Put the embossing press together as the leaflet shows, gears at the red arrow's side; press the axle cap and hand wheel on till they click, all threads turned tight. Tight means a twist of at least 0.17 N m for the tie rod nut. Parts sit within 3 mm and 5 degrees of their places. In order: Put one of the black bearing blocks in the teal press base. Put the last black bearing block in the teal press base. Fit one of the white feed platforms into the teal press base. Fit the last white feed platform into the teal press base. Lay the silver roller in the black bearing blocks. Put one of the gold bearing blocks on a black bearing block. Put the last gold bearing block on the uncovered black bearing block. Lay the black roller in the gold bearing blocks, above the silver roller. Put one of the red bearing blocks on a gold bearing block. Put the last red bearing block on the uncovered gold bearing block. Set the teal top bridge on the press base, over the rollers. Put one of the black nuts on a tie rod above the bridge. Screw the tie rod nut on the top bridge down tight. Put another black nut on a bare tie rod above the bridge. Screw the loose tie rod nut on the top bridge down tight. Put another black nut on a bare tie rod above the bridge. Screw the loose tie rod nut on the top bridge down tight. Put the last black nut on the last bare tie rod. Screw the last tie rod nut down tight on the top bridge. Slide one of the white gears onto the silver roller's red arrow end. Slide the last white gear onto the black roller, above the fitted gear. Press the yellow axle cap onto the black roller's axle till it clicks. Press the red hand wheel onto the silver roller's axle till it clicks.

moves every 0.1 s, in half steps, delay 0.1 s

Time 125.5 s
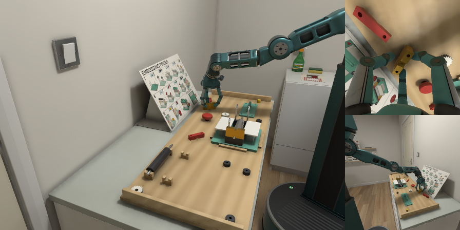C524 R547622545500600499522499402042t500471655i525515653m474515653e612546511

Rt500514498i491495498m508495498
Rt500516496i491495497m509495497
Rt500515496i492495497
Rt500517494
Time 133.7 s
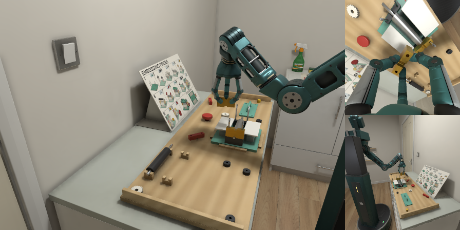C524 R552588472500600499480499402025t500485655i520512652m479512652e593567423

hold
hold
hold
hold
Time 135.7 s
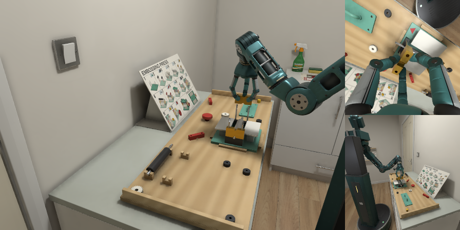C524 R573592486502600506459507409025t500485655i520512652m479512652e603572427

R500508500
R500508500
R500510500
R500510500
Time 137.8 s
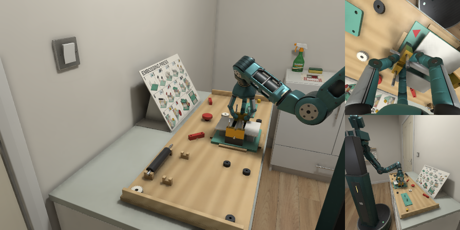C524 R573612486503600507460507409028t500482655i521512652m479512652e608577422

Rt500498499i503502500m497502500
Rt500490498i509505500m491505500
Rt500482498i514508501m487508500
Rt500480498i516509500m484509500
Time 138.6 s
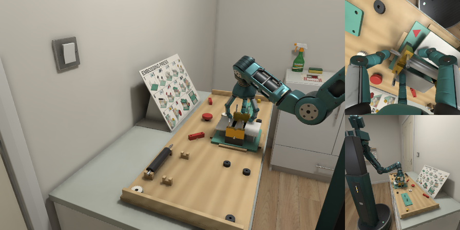C524 R573612487502600507460507409079t500459652i544525652m455526652e608577422

hold
R500494498i503502501m498501500
R500478500i501501501m501500500
R500454500i496498501m505497501
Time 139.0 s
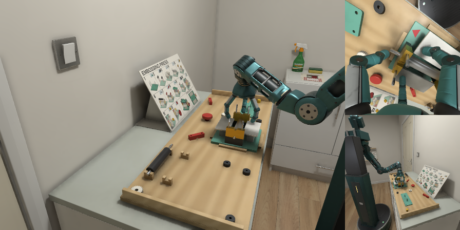C524 R573611486503600507460507409086t500458652i549528652m451528652e608577422

R498430500i492496500m508495500
R489426491500494500500i492495500m508495500
R474440479500486500500i493496500m507496500
R457464468498478498500i494497500m505497500
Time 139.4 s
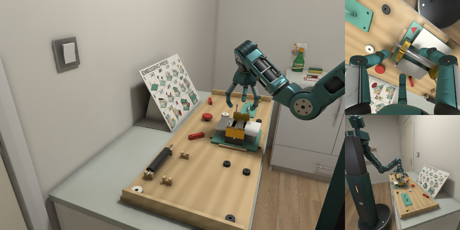C524 R570596484502600507464508407074t500458652i541524653m460523652e604573424

R440484456498470498500i495497500m504497500
R433496449498464500500
R433502447498462500500
R433502447498464500500
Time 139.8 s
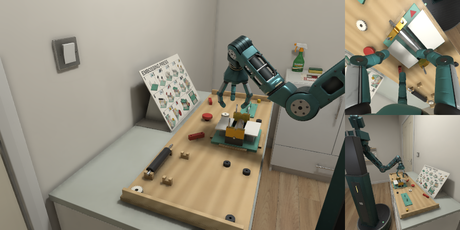C524 R558594475502600507486507401067t500458652i537521653m464521652e600573421

R433500449498464500500
R431500449498464500500
R433502449496464500500
R433506449498464500500
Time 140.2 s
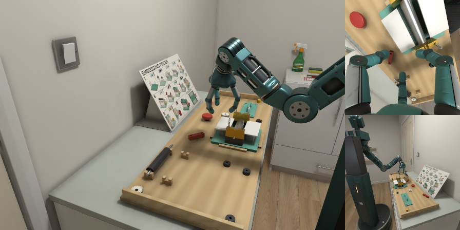C524 R541594462501600505517505402067t500458652i536521653m464521652e593571415

R433512449498464502500
R433520447498464502500
R433524447498464500500
R433526449498464500500
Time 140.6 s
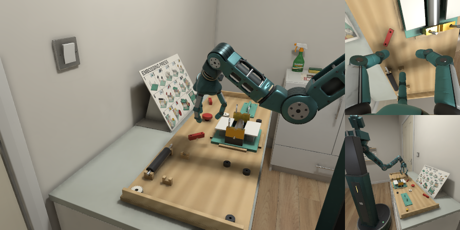C524 R528597452500600504541504409067t500458652i536521653m464521652e590570411

R433526449498464502500
R433526449498464502500
R433526449498464500500
R431526449498464500500
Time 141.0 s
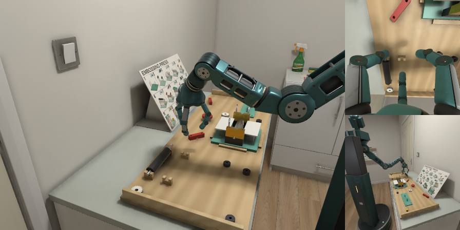C524 R511604439500600503567502426067t500458652i536521653m464521652e583566407

R431526447498464502500
R433526447498464502500
R433526449498464502500
R438522456498466502500
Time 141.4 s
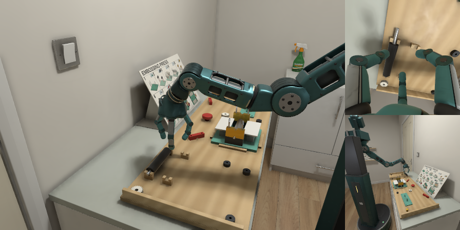C524 R496610427500600501585500447067t500458652i536521653m464521652e575559404

R449518463498472502500
R466512475498482502500
R485504490500492502500
hold
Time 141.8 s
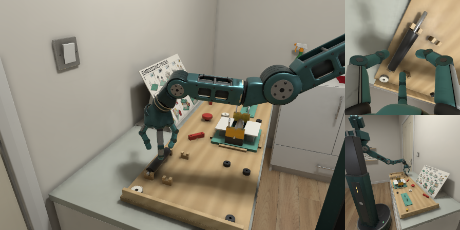C524 R488613422500600500592500460067t500458652i536521653m464521652e569551403

hold
hold
hold
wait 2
R500500502
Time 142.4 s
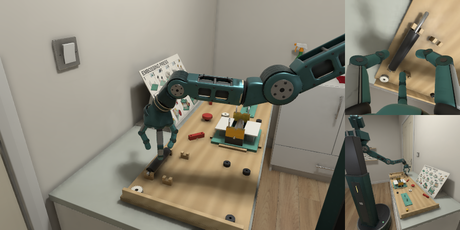C524 R488613422499600500592501460067t500458652i536521653m464521652e570552403

hold
hold
hold
R502514498
R502528498500500498500
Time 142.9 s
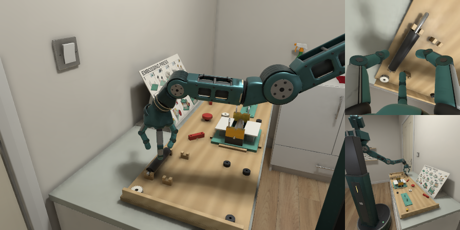C524 R488613422499600500592501460067t500458652i536521653m464521652e570552403

R502536498
R500538500
R502532500
R500520500
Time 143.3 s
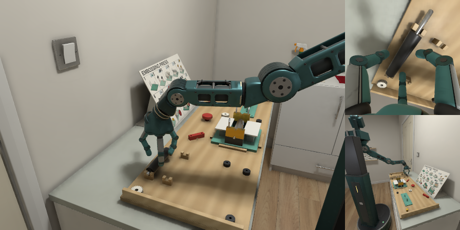C524 R489621422501600500592499460067t500458652i536521653m464521652e568549403

R500510500
hold
hold
Rt500510500i491495500m509495500
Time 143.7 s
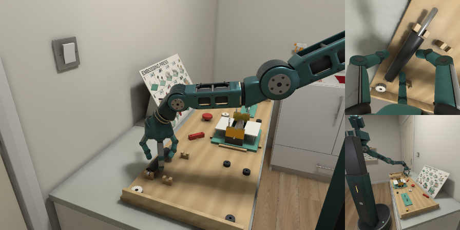C524 R489623422500600500592500460067t500458652i536521653m464521652e568548403

Rt500514502i489494500m511494500
Rt500515501
Rt500516500i493496500m507496500
Ri492495499m508495500
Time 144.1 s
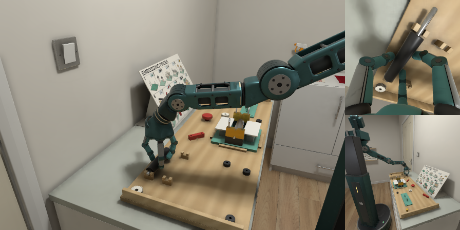C524 R489623422500600500592500460044t500473654i528516653m472516653e568549403

Rt500516497i490494498m510494499
Rt500522493i488493496m512493497
R500502500t500525490i487492495m513493496
Rt500529486m513493495
Rt500529485i487492494m512493495
hold
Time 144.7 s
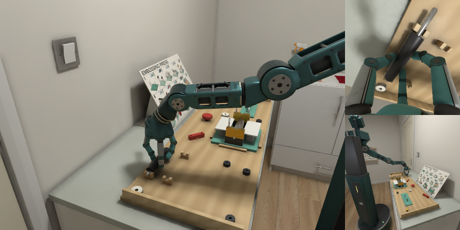C524 R489623422500600500592500460041t500476655i527516653m473516654e568549403

hold
R502484500
R504464502500502500500
R515444510500506500500
R535434515500510500500
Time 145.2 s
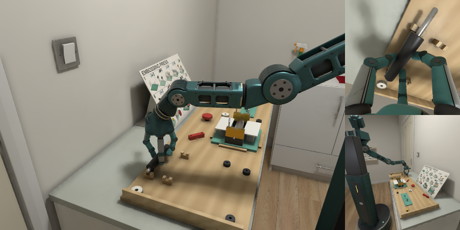C524 R489618422500600500591500459041t500476655i527516653m473516654e570551403

R558434524500514500500
R573438531500518500500
R581442536500522500500
R581444536500522498500
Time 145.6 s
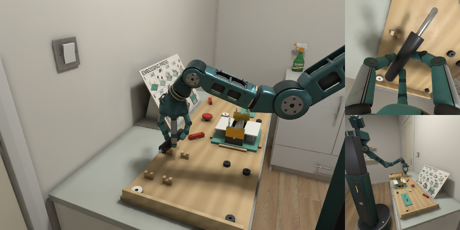C524 R503604428499600500586501449041t500476655i527516653m473516654e579563404

R579446536500522498500
R577446536500522498500
R567452531500518498500
R552464523500514498500
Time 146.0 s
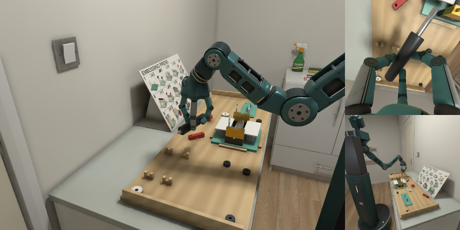C524 R520593436499600500576501435041t500476655i527516653m473516654e587569406

R529480513
hold
hold
hold
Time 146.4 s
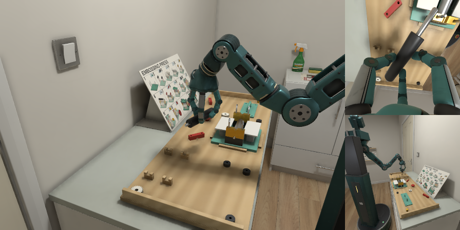C524 R525590438500600500573500432041t500476655i527516653m473516654e589570408

R500496500
B500500507
B500500521
B500500537
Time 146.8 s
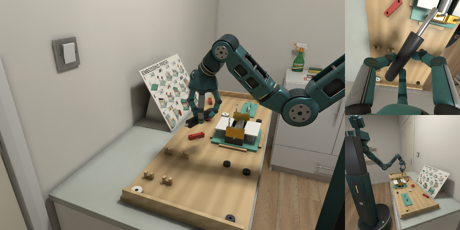C524 R525589436500600500574500433041t500476655i527516653m473516654e589570407

R498498496 B500500550
B500500560
B500500567
B500500571
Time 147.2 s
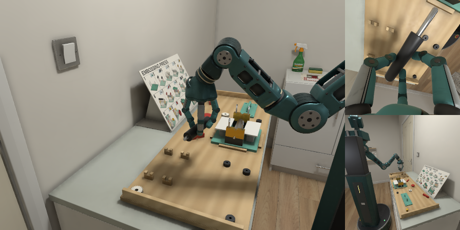C524 R520590411500600500586500448041t500476655i527516653m473516654e589570394

B500500571
B500500567
B500500560
B500500551
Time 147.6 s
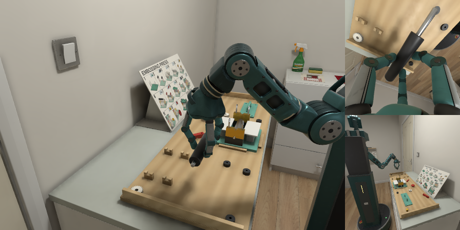C524 R521589383500600501594500467041t500476655i527516653m473516654e592570381

B500500539
B500500525
hold
R500498504 B495500501
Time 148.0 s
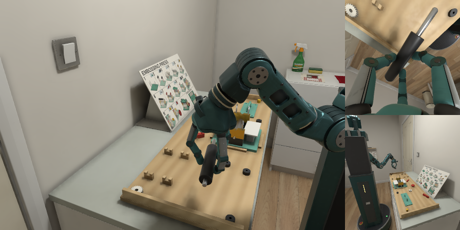C524 R523589372500600501597500475041t500476655i527516653m473516654e594570376

B485500499
B474500500
B464500501
B455500501
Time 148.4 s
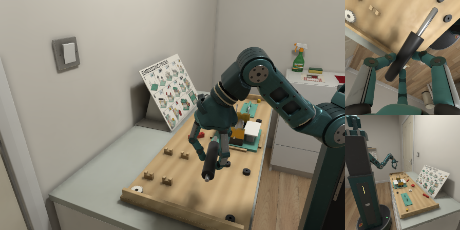C524 R527590381500600501597500475041t500476655i527516653m473516654e598570385

B448500502
B442500502
B438500503
B435500503
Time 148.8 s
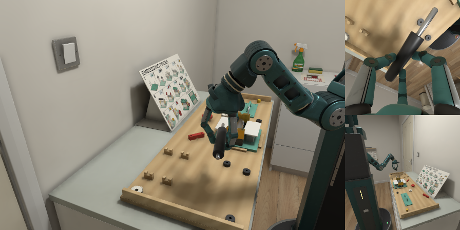C524 R536590401500600501597500475041t500476655i527516653m473516654e605570401

B434500503
B434500502
B437500502
B442500502
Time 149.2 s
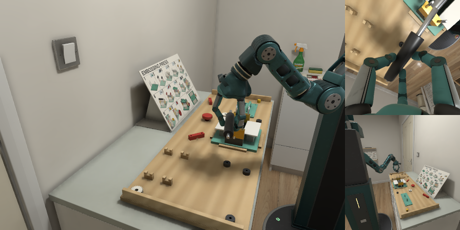C524 R549589430500600500597500476041t500476655i527516653m473516654e619570434

B448500502
B455500502
B464500502
B474500501
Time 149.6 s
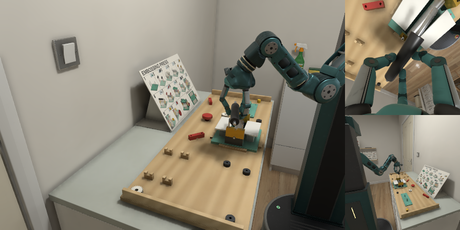C524 R556589447500600500597500476041t500476655i527516653m473516654e626570449

B484500500
hold
hold
hold
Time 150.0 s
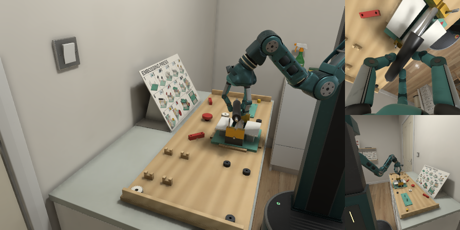C524 R559589451500600500597500477041t500476655i527516653m473516654e629570456

hold
hold
R503496506
R510500521500506500500
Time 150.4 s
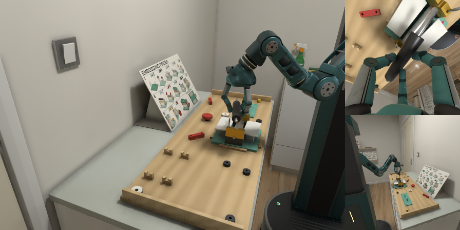C524 R558589451500600500597500477041t500476655i527516653m473516654e629570456

R520504538500512500500
R528506559500516500500
R535510572500518500500
R532524565500516500500
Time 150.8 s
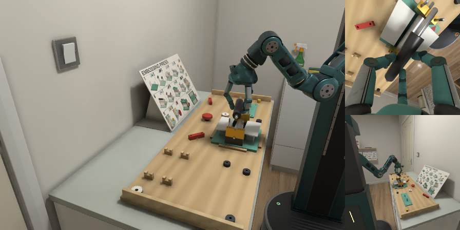C524 R563591461500600500595500467041t500476655i527516653m473516654e632573459

R522540546500512500500
R512548523
R503546506502502500500
R502526500
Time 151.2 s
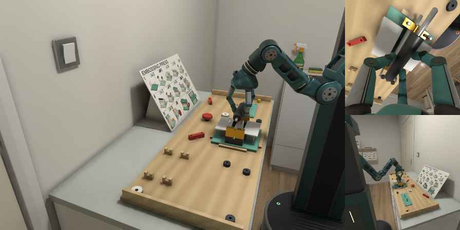C524 R567601470500600500592500460041t500476655i527516653m473516654e640578464

R502506500
hold
hold
hold
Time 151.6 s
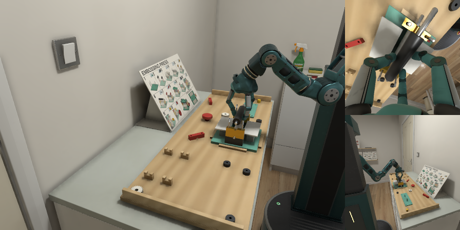C524 R567602470500600501592500460041t500476655i527516653m473516654e640578464

hold
R500498498
hold
R500496498
hold
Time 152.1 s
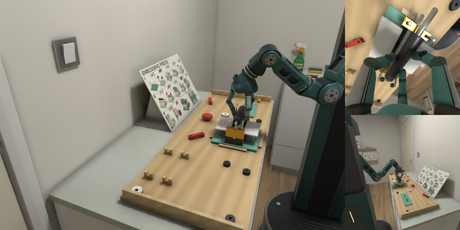C524 R567602470500600501592500460041t500476655i527516653m473516654e640578464

hold
hold
R500504500
R500508498
R500510498
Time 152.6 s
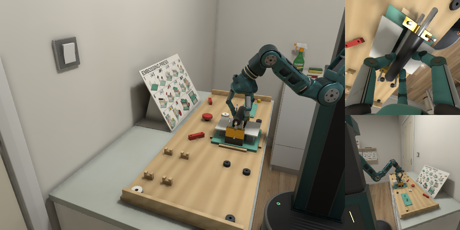C524 R567603469500600501592500460041t500476655i527516653m473516654e641579464

R500508500
R500508500
R500508500
R502506500
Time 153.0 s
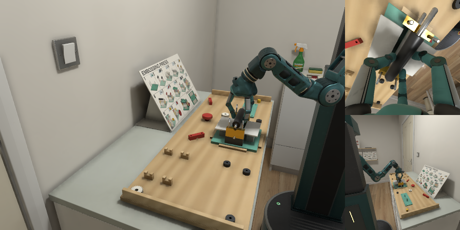C524 R567606469500600501592500460041t500476655i527516653m473516654e642579464

hold
hold
R500496500
R500498500
R500502500
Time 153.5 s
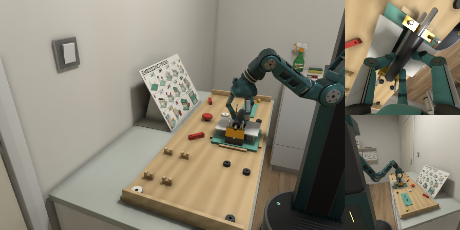C524 R567606469500600501592500460041t500476655i527516653m473516654e642579464

R500506500
R502508500
R502506500
R500502500
